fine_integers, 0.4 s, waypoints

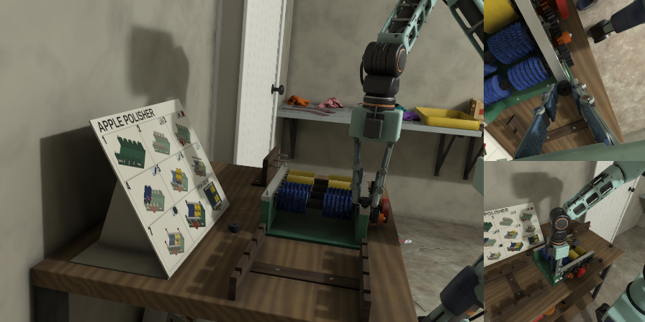R 381 166 118, 0 1 -100, -98 21 0, 26. Base. Camera 473 1152 400, 17 -96 -23, -98 -20 7
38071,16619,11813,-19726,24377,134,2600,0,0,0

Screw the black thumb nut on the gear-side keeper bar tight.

38169,16564,11909,-6342,30760,69,1816,2,-10,0
